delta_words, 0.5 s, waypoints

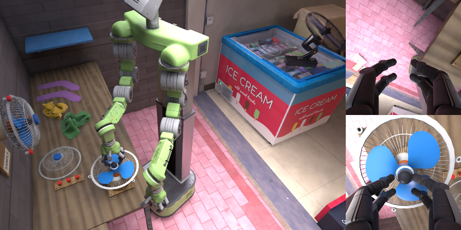R -313 1014 740, 0 100 0, -98 0 -19, 36, tips 18 -26 147, 18 26 146, -18 26 146, -18 -26 146. L -78 1072 528, 0 100 1, -78 -1 63, 30, tips 18 23 147, 18 -23 147, -18 -23 146, -18 23 147. Base. Camera 1196, 0 68 74, 100 0 0

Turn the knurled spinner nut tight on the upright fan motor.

R left 4 near 1 ccw 11 close 26t500514496i500480494m500481494r500519494 L right 0 open 1t500500500i500500500m500500500r500500500 B500500500
